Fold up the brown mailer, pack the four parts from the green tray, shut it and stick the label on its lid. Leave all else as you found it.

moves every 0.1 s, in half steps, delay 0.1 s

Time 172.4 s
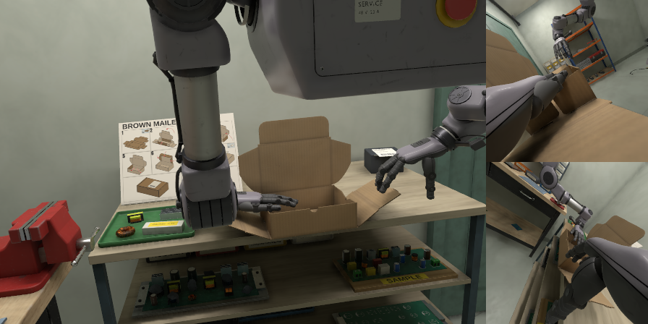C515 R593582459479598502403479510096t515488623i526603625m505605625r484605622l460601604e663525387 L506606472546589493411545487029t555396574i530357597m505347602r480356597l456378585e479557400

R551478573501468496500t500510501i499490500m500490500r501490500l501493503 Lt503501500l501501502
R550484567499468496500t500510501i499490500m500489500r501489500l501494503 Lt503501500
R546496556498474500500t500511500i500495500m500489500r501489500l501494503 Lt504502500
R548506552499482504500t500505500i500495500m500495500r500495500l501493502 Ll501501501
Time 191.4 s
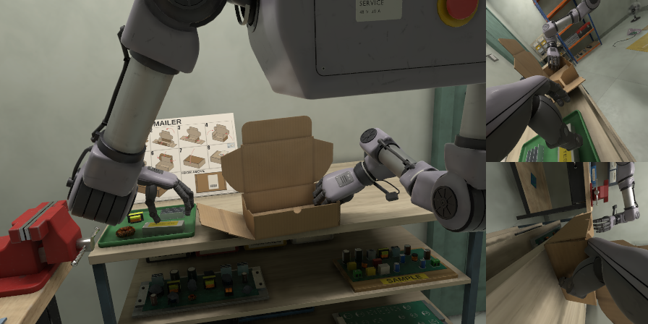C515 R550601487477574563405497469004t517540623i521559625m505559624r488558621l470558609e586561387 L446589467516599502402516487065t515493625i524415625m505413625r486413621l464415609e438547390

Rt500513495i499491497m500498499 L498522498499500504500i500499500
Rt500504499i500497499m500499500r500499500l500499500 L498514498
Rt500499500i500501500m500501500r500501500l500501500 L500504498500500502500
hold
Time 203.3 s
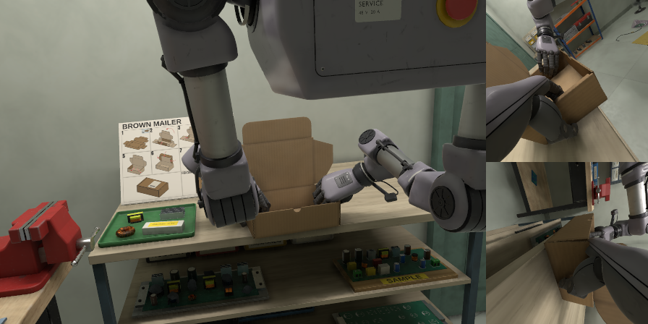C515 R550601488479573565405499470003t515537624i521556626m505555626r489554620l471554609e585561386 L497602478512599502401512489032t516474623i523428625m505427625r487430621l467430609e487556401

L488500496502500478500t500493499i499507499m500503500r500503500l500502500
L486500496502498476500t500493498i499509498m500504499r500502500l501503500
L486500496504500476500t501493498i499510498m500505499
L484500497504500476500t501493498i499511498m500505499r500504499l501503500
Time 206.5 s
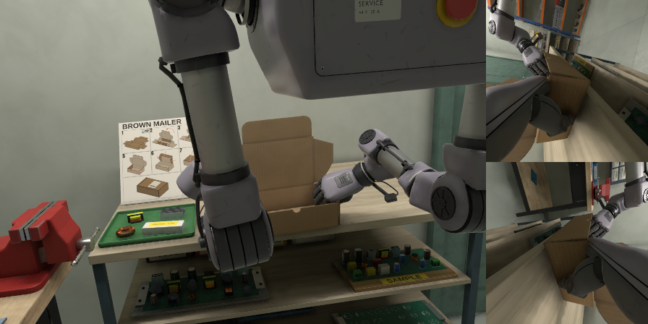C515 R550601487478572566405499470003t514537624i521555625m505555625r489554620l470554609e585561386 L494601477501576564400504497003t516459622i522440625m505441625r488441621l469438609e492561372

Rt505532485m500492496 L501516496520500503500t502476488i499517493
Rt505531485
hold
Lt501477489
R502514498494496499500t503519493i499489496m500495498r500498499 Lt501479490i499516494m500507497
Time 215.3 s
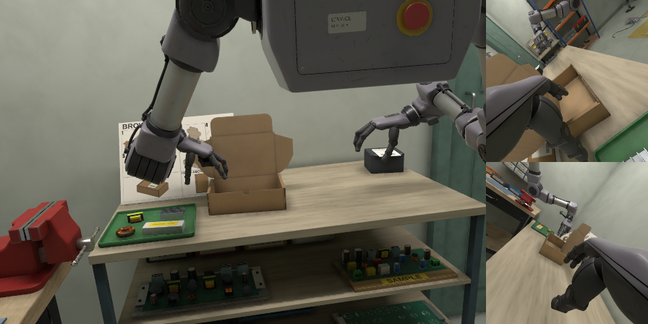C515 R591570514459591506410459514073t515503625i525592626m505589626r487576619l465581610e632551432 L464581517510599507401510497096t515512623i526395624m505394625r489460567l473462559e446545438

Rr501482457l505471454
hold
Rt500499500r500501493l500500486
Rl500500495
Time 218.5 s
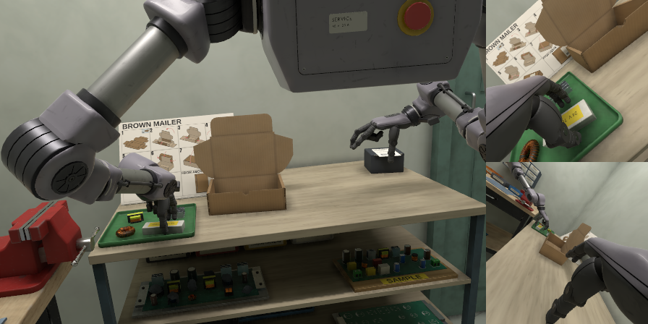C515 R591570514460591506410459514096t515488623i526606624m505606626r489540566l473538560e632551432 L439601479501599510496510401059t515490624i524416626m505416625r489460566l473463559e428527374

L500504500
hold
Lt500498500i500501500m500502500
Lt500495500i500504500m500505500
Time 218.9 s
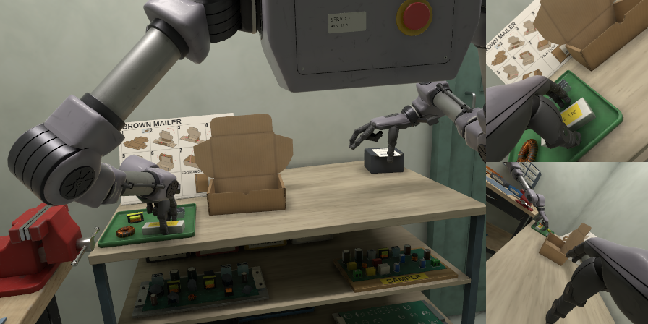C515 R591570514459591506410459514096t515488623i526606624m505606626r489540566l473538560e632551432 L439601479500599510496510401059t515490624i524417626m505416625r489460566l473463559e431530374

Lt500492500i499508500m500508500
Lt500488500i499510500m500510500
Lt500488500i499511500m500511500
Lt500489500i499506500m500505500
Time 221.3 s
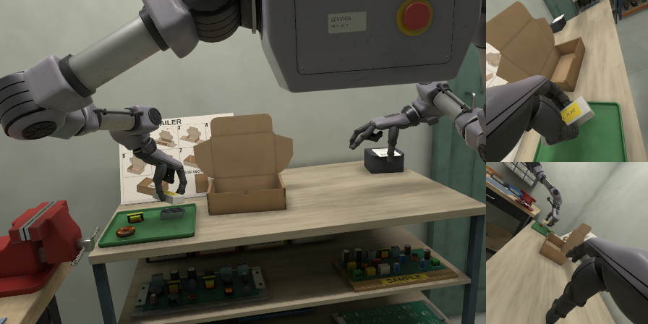C515 R591570514459591506410459514096t515488623i526606624m505606626r489540566l473538560e632551432 L442582489496600492421492439033t515479624i522431626m505431625r488458556l472461551e409510401

L538490548510566490500
L546496548510546490500
L568500552506528492500
L590500558502518494500
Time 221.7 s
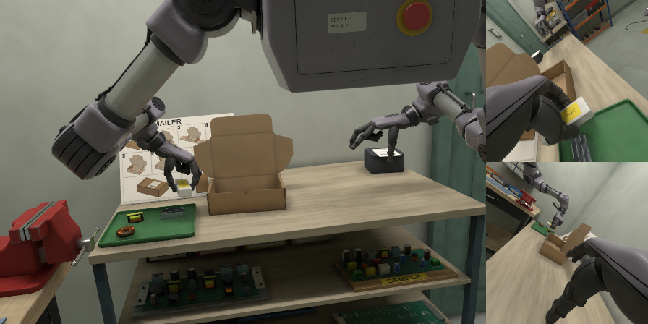C515 R591570514459591506410459514096t515488623i526606624m505606626r489540566l473538560e632551432 L451581499502600500403502478033t515479624i522431626m505431625r488458556l472461551e423532415

L614502564500514494500
L626502566500514494500
L630502560502516494500
L632502556502516494500
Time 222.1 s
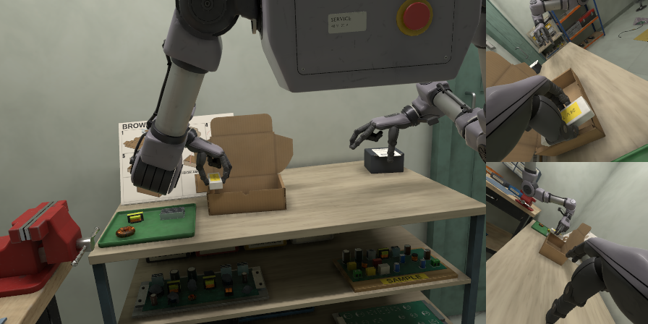C515 R591570514459591506410459514096t515488623i526606624m505606626r489540566l473538560e632551432 L475581512507600500401507489033t515479624i522431626m505431625r488458556l472461551e450549432

L624504546502514496500
L612510536502514496500
L586542522
L560578512
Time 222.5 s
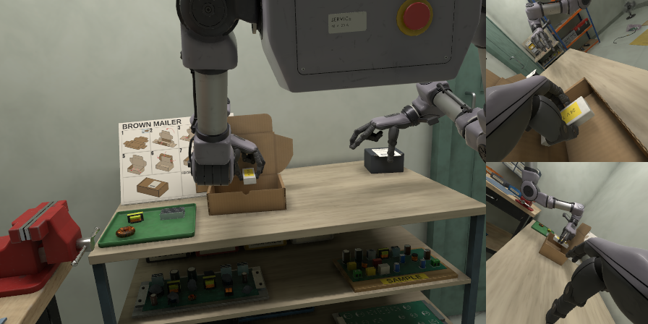C515 R591570514459591506410459514096t515488623i526606624m505606626r489540566l473538560e632551432 L500583521510599500401510500033t515479624i522431626m505431625r488458556l472461551e478552446

L534588504500500500500
L512576500
L498550500
L496524500t501484496i499508498m500507498r500499500l500499500
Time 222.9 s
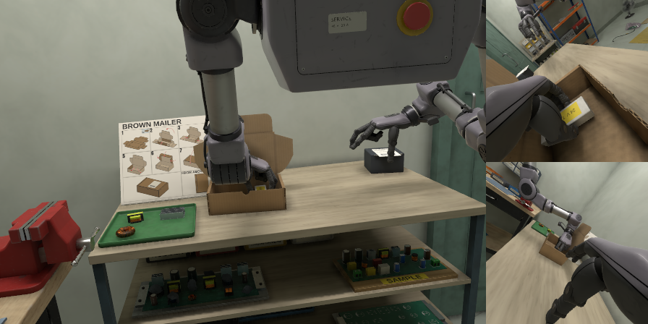C515 R591570514459591506410459514096t515488623i526606624m505606626r489540566l473538560e632551432 L506600522510599500401510500033t515479624i522431626m505431625r488458556l472461551e487553447

Lt500494499i500503499m500503499
L500502500t500501500i500499500m500499500r500501500l500501500
L500502500r500501500l500501500
Lt500501500i500499500m500499500
Lt500501500m500499500
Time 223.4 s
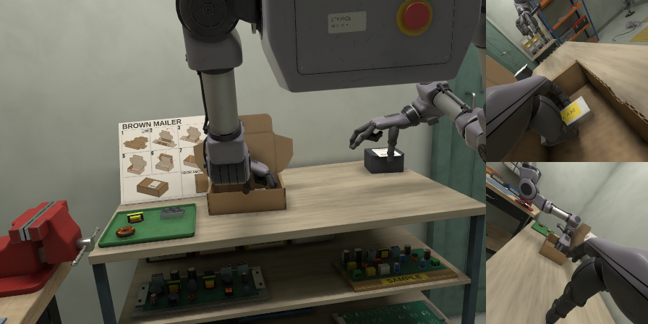C515 R591570514459591506410459514096t515488623i526606624m505606626r489540566l473538560e632551432 L506602522510599500401510500037t515480624i523429626m505429625r488458556l473461551e487553446

Lt500503500i500498500m500498500
Lt500507500i501492500m500494500r500501502l500500502
Lt500510500i501491500m500493500r500501505l500501505
Lt500510500i501494500m500494500r500501505l500502505
Lr500501506l500501505
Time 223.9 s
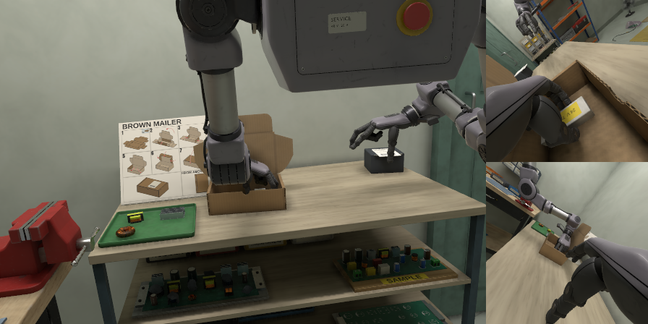C515 R591570514459591506410459514096t515488623i526606624m505606626r489540566l473538560e632551432 L506602522510599500401510500050t515486624i523420626m505422625r489459560l473462555e487553446

Lt500506500r500501505l500500504
hold
Lr500500502
hold
Lt500503501r500500501
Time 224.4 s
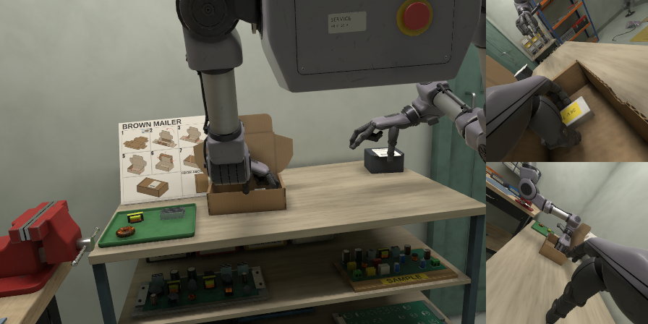C515 R591570514459591506410459514096t515488623i526606624m505606626r489540566l473538560e632551432 L506602522510599500401510500053t515489624i523420626m505421625r489460565l473462559e487553446

hold
L498496498t500502501
L494456498500498502500
L488408498500496504500t500502500i500497500m500496500
L460398492500490510500i500495500m500494500
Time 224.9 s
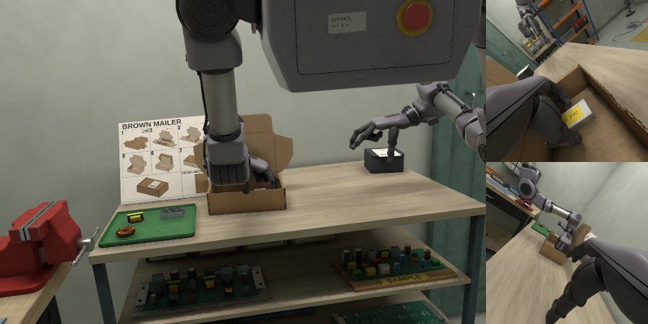C515 R591570514459591506410459514096t515488623i526606624m505606626r489540566l473538560e632551432 L505595522509600500400509499055t515491625i523420626m505421625r489460566l473462559e487553446

L426422482498486516500
L390456472498484514500
L366480468498486506500
L346494466498486502500
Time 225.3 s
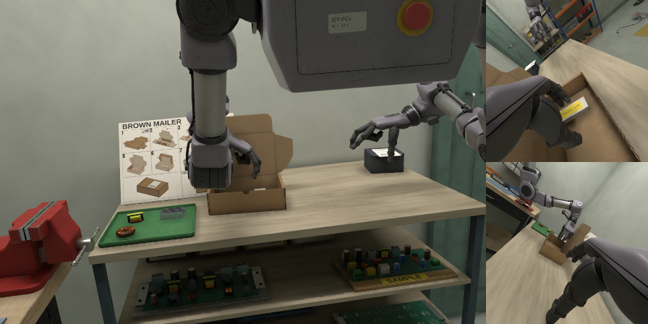C515 R591570514459591506410459514096t515488623i526606624m505606626r489540566l473538560e632551432 L488581518500600501401500489062t515492625i524416626m505415625r489460566l473462559e477554443

L340498466500486500500
L352498468500486498500
L370500470500486498500
L406500476500476500500
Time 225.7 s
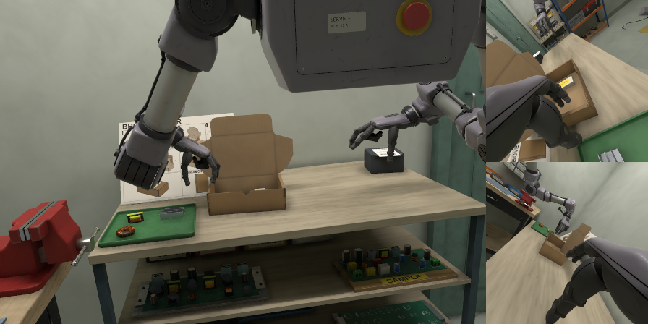C515 R590570514459591506410459514096t515488623i526606624m505606626r489540566l473538560e632551432 L457581511500600500402500479062t515492625i524415626m505415625r489460566l473462559e443545431

L444502482502464502500
L472506484504442506500t500499500
L484512486504424506500
L490516490506416506500
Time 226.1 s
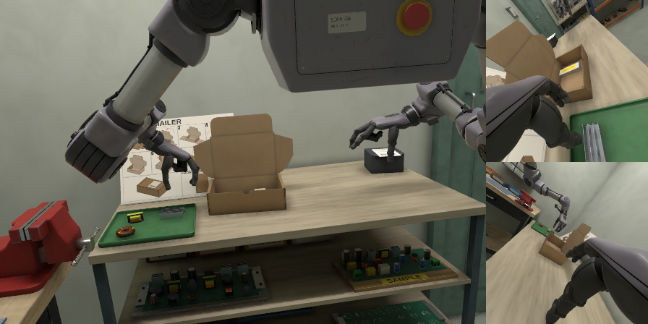C515 R591570514459591506410459514096t515488623i526606624m505606626r489540566l473538560e632551432 L445581507497600501414498449061t515491625i524415626m505415625r489460566l473462559e427536418

L492520492506414506500
L496526494506414508500
L498532494506414508500
L500534496506412508500
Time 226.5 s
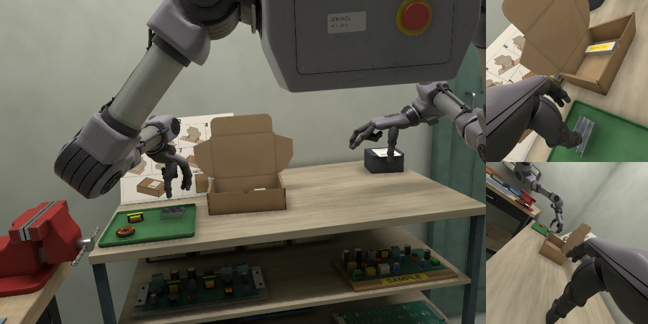C515 R590570514459591506410459514096t515488623i526606624m505606626r489540566l473538560e632551432 L443586505492600501460498409061t515491625i524415626m505415625r489460566l473462559e429538404

L500534498506416508500
L500524500504442506500
hold
hold
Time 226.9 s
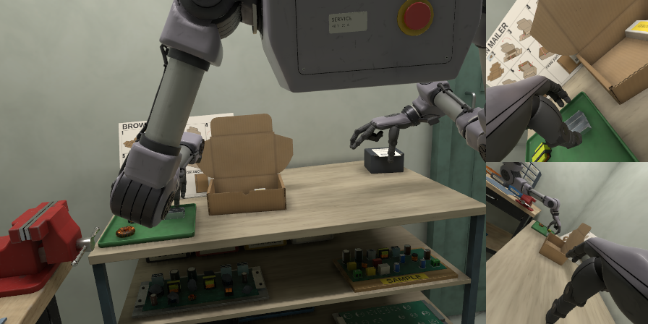C515 R591570514460591506410459514096t515488623i526606624m505606626r489540566l473538560e632551432 L443592505489599499507500400061t515491625i524415626m505415625r489460566l473462559e450552400

hold
L502532500
L502560500
L502558498
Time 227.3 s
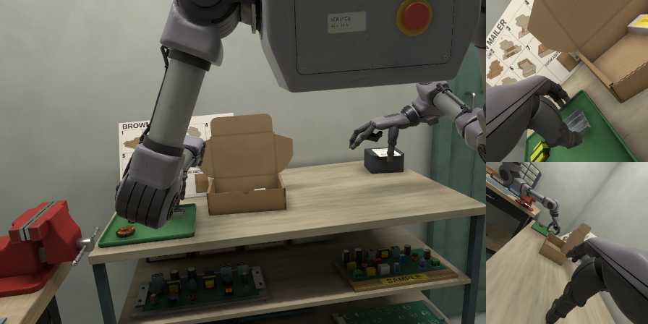C515 R590570514459591506410459514096t515488623i526606624m505606626r489540566l473538560e632551432 L443596505488599499507500400061t515491625i524415626m505415625r489460566l473462559e453553400

L500532500
L498514502
hold
hold
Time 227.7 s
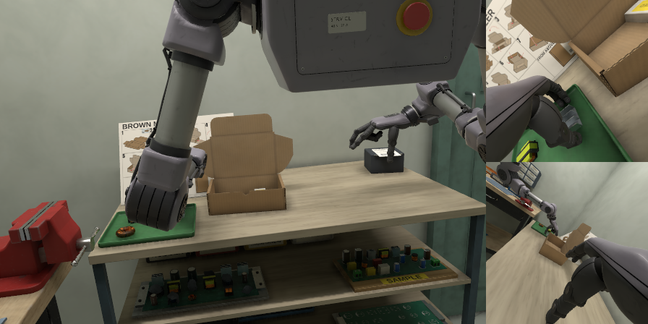C515 R591570514459591506410459514096t515488623i526606624m505606626r489540566l473538560e632551432 L443602505488599500507500400060t515491625i524416626m505415625r489460566l473462559e457555400

L500502498i500501500m500502500
Lt500496500i500504500m500505500
Lt500493500i499508500m500508500
Lt500490500i499511500m500510500
Lt500490500i499512500m500511500
Lt500490500i500505500m500505500
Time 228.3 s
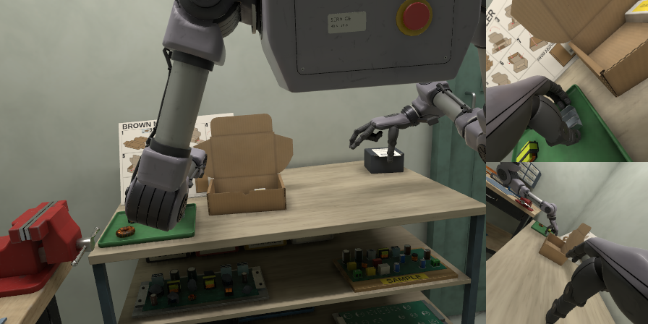C515 R591570514459591506410459514096t515488623i526606624m505606626r489540566l473538560e632551432 L443602505488599500507501400048t515485625i523422626m505423625r489460566l473462559e457555400

Lt500496500i499505500m500505500
Lt500498499i500504499m500502499
Lt501490497i499508498m500506498r500499498l500500499
Lt501482495i499510497m500509497r500500497l500500497
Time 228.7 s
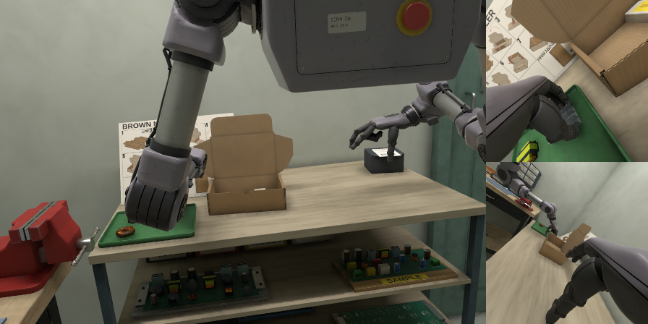C515 R591570514459591506410459514096t515488623i526606624m505606626r489540566l473538560e632551432 L443602505488599500507501400038t515480625i523427626m505428626r489460566l473462559e457555400

Lt502480495i499510498m500509497
Lt502480495i499511498m500510497r500500497
Lr500500497l500500498
Ll500500498
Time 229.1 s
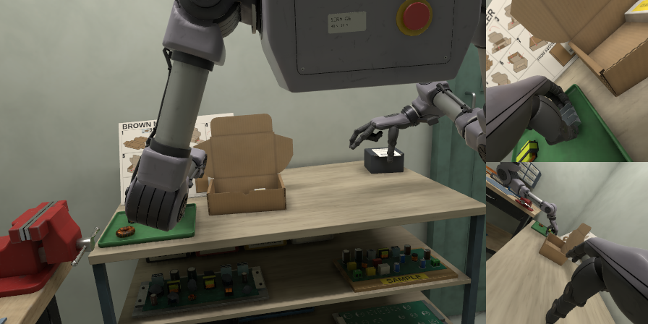C515 R591570514459591506410459514096t515488623i526606624m505606626r489540566l473538560e632551432 L443602505488599499507500400035t515479624i523428625m505429625r489460562l473462556e457555400

Lr500500497l500500498
L500496498l500499498
L500466498500502500500
L500434500500510500500r500499498l500499498
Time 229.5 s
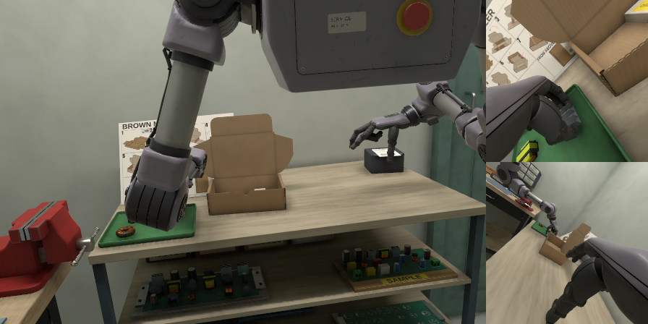C515 R591570514459591506410459514096t515488623i526606624m505606626r489540566l473538560e632551432 L443601505488599499507500400035t515479624i523429625m505429625r489460559l473462554e455554400

L498430504498536498500
L500444504496566496500
L500458502494582494500r500499498l500499499
L504464504494584492500
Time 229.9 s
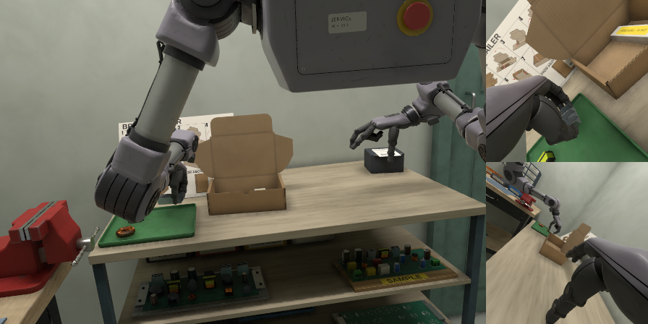C515 R591570514459591506410459514096t515488623i526606624m505606626r489540566l473538560e632551432 L443590505489599501482499402035t515479624i523429625m505429625r488459557l473461552e442548400

L506468508494584492500
L508472508494586492500
L508478510496586490500
L512484512496582490500
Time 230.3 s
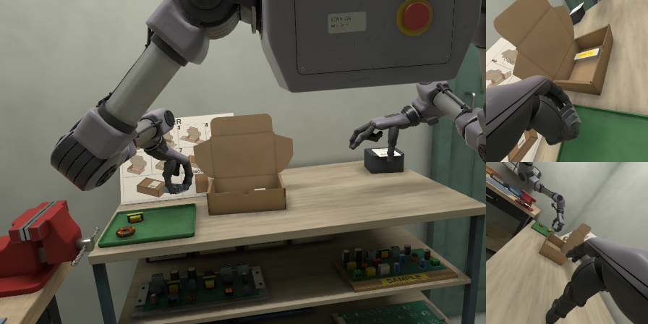C515 R591570514459591506410459514096t515488623i526606624m505606626r489540566l473538560e632551432 L444583506494600501429497429035t515479624i523429625m505429625r488458556l472460551e425535409

L522490518498570494500
L538494528502560496500
L572500546508546500500
L606504562510536502500
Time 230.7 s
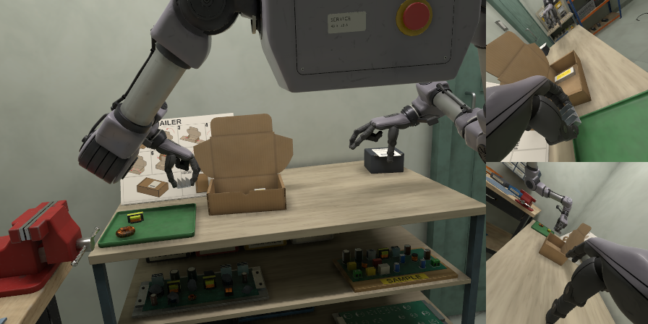C515 R590570514459591506410459514096t515488623i526606624m505606626r489540566l473538560e632551432 L449581510499600502404500474035t515479624i523429625m505429625r488458556l472460551e432539425

L626508564512530502500
L626514558512526502500
L598544536508516502500
L570576518
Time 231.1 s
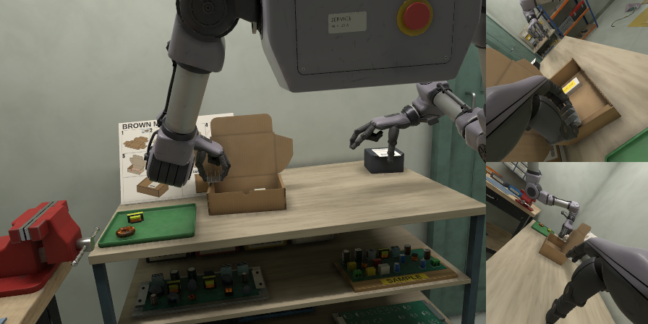C515 R591570514460591506410459514096t515488623i526606624m505606626r489540566l473538560e632551432 L472582522500599511400500497035t515479624i523429625m505429625r488458556l472460551e459549442

L538590504
L512578502
L498554500
L498526500t501485497i499508498m500507498r500499500
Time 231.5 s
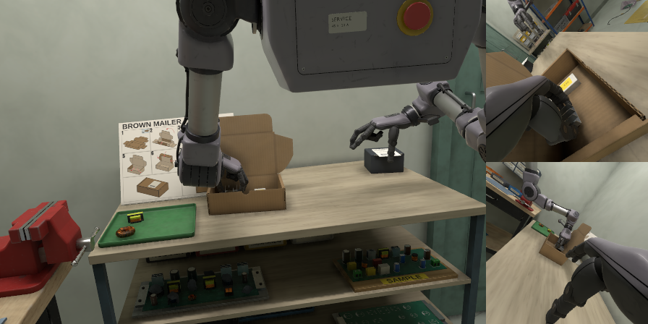C515 R591570514459591506410459514096t515488623i526606624m505606626r489540566l473538560e632551432 L482599525500599512400500500035t515479624i523429625m505429625r488458556l472460551e471552444

L500508500t500495499i500503499m500503499
Lt500501500i500499500m500499500r500501500
L500502500r500501500
Li500498500m500499500
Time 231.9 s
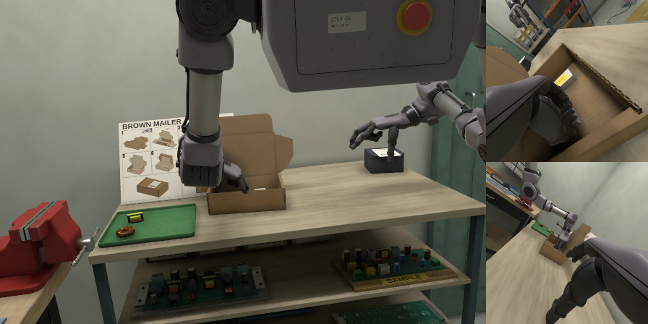C515 R591570514459591506410459514096t515488623i526606624m505606626r489540566l473538560e632551432 L482602525500599512400500500038t515481624i523428625m505428625r488458556l472460551e472552444

Lt501500500m500499500
Lt500502500i500496500m500497500
Lt500506500i501492501m500493500r500501503l500501502
Lt500507500i501490501m500493500r500501505l500501504
Lt500504500i501490500r500501508l500501504
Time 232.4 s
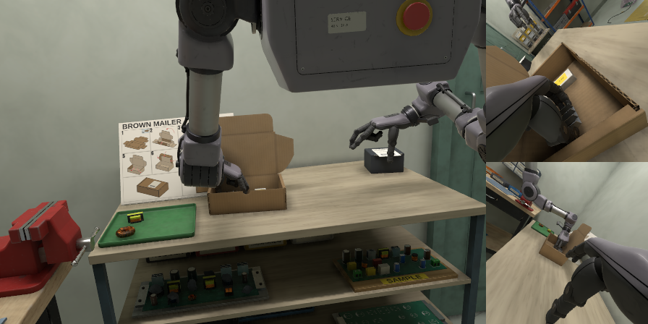C515 R591570514459591506410459514096t515488623i526606624m505606626r489540566l473538560e632551432 L482602525500599512400500500043t515483624i523426625m505425625r488459556l472460552e472552444

Li501491500r500501506l500501505
Lr500500505l500501504
Ll500501503
hold
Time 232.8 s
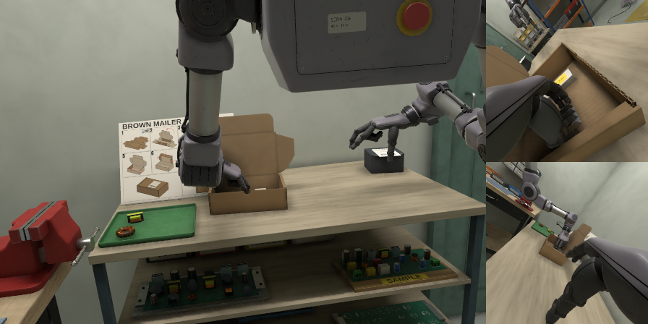C515 R591570514459591506410459514096t515488623i526606624m505606626r489540566l473538560e632551432 L482602525500599512400500500054t515487624i524418625m505420625r489460564l473462558e472552444

Li500498500r500500501l500500501
hold
Li500499500
L500494498
L498452498498500500500i500500501
L488406496494498500500t500502500i500499500m500497500
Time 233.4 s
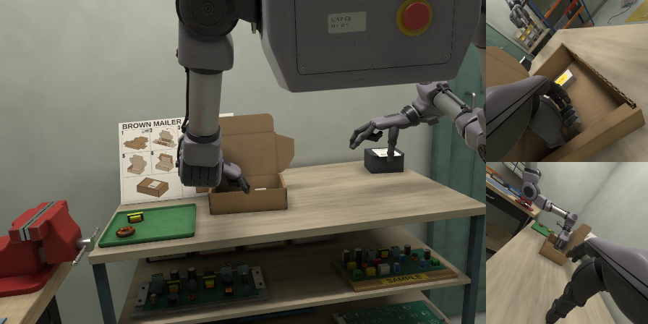C515 R591570514459591506410459514096t515488623i526606624m505606626r489540566l473538560e632551432 L482601525500599512400500500054t515487624i524416625m505420625r489460566l473462559e472552444

L460396484486492500500t500506500i500497500m500494500
L430416464478488500500t500506500i500496500m500493500
L406452446482492500500t500505500
L392478438492500498500t500503500i500499500
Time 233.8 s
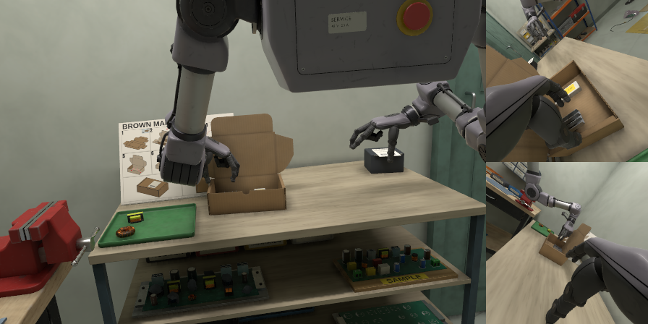C515 R591570514459591506410459514096t515488623i526606624m505606626r489540566l473538560e632551432 L472582519499600502400499494064t515492624i524413626m505414625r489460566l473462559e461550443

L382494438498504498500
L378498446
L380504460500496500500
L384512470500488500500
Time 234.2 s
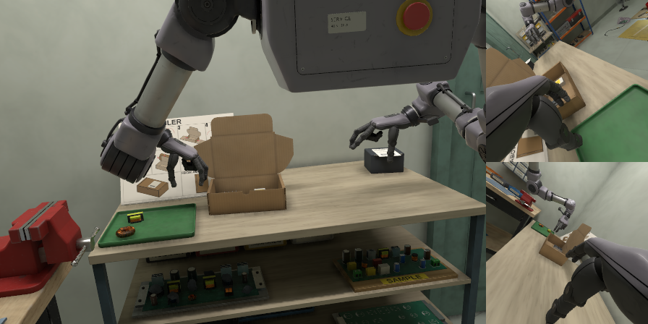C515 R590570514459591506410459514096t515488623i526606624m505606626r489540566l473538560e632551432 L448581507500600500400500495066t515494624i524413626m505413625r489460566l473462559e436541432

L382524476500482500500
L382534482500480500500
L382546488500480500500
L386550492500480500500
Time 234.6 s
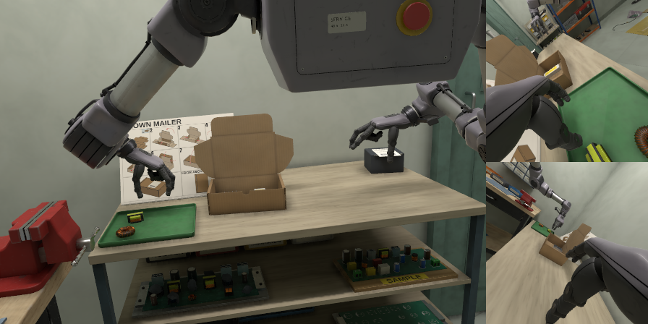C515 R591570514459591506410459514096t515488623i526606624m505606626r489540566l473538560e632551432 L423586503500600500402501483066t515494624i524413626m505413625r489460566l473462559e423530426

L430532494500488502500
L476512498
hold
hold
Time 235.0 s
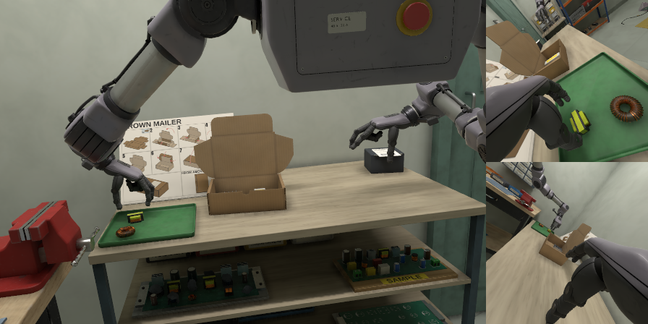C515 R591570514459591506410459514096t515488623i526606624m505606626r489540566l473538560e632551432 L410592502500600500403500475066t515494624i524413626m505413625r489460566l473462559e422528429

hold
hold
L500532500
L500560500
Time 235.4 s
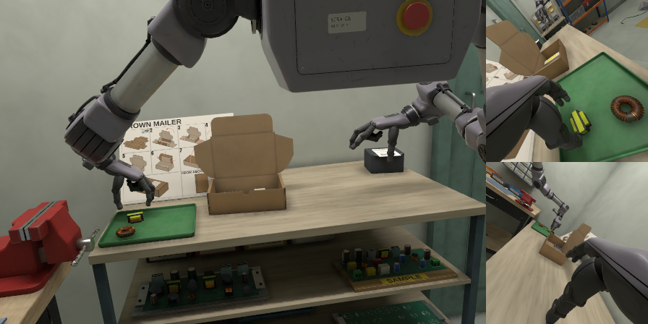C515 R591570514459591506410459514096t515488623i526606624m505606626r489540566l473538560e632551432 L410592502500600500403500476066t515494624i524413626m505413625r489460566l473462559e422528429

L504556502
L502534502
hold
hold
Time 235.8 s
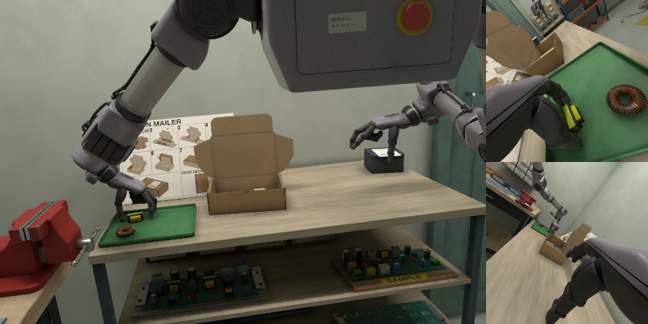C515 R591570514459591506410459514096t515488623i526606624m505606626r489540566l473538560e632551432 L411602502500600500403500475066t515494624i524413626m505413625r489460566l473462559e427532434

L500502498t500498500i500501500m500502500
Lt500494500i500505500m500505500
Lt500491500i499508500m500509500
Lt500489500i499511500m500511500
Lt500489500i499512500m500511500
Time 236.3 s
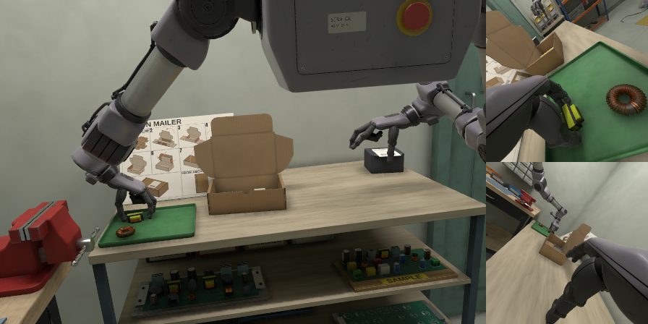C515 R591570514459591506410459514096t515488623i526606624m505606626r489540566l473538560e632551432 L411602502500600500403500475055t515488624i524417625m505419625r489460566l473462559e427532434

Lt500498500i500502500m500501500
Lt501490498i500505499m500504499r500500498l500500498
Lt501483497i500507499m500507498r500500497
Lt502481496i499509499m500509498l500500497
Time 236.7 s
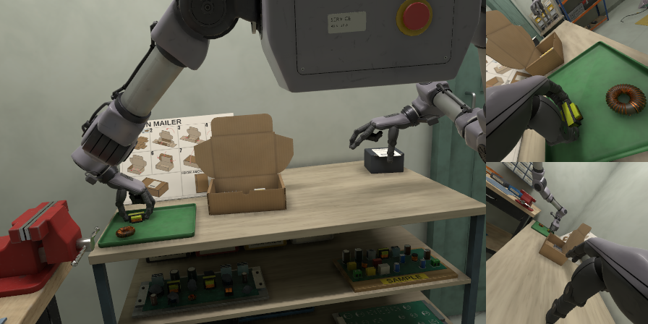C515 R591570514459591506410459514096t515488623i526606624m505606626r489540566l473538560e632551432 L410602502500600500403500475042t515480624i523423625m505425625r489460565l473462558e427532434

Lt501482496i499512498m500510498r500500497
Lt502483496i499514498r500500497l500500498
Ll500500498
Lr500500497l500500498
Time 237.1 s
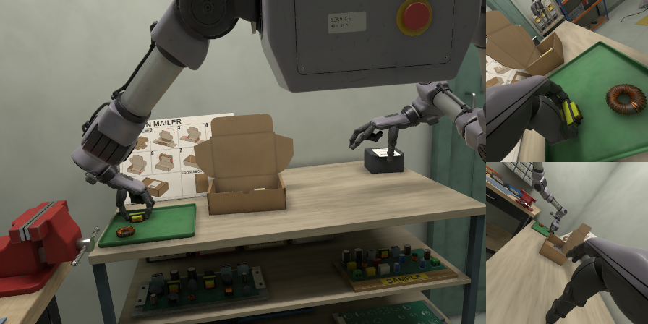C515 R591570514459591506410459514096t515488623i526606624m505606626r489540566l473538560e632551432 L411602502500600500403500475037t514478624i523423625m505429624r489460561l473462556e427532434

L500496500t502482496l500499498
L500466500
L504432500500502500500r500499497l500499498
L530420504500510500500
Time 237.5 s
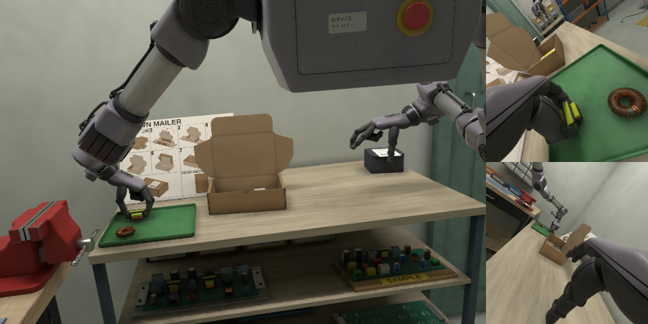C515 R591570514459591506410459514096t515488623i526606624m505606626r489540566l473538560e632551432 L411598502500600500403500476037t514478624i523424625m505429624r489460559l473461553e426531433

L566432508500516500500
L610446514500520498500t503483496i499512498m500505499r500499499l500499498
L636456518500520498500
L648468522498520498500
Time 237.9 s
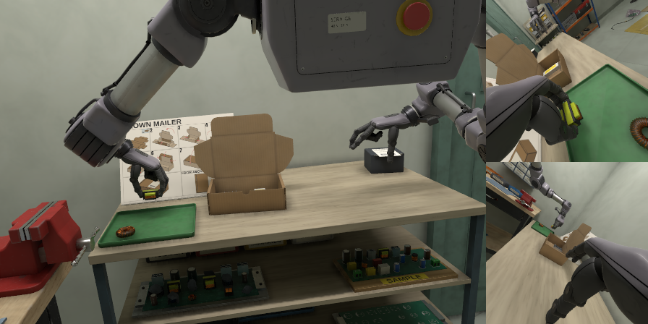C515 R591570514459591506410459514096t515488623i526606624m505606626r489540566l473538560e632551432 L427584504500600500401500487037t514478624i523424625m505429625r488458556l472460551e423530427

L646480524500518498500
L638492530500512498500
L630500534500508500500
L624504534t502484497r500499500
